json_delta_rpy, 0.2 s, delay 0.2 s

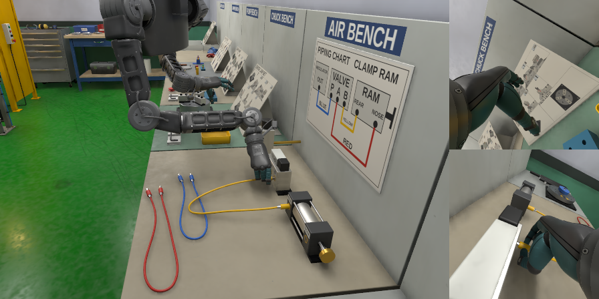R 522 -210 881, 18 9 -98, 40 -92 -1, 1, tips 18 35 106, 18 57 108, 6 45 63, -10 43 56. L 169 259 1022, 25 65 -71, -75 -34 -57, 96, tips 15 12 123, 21 -106 124, 4 -106 125, -13 -107 122. Base. Camera 710 -1111 1445, -32 84 -44, 93 36 1

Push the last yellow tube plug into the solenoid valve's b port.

{"right": {"position": {"x": 4.0, "y": 2.4, "z": 1.0}, "rotation": {"roll": 0.4, "pitch": -0.5, "yaw": -4.4}, "grip": 0.00}}
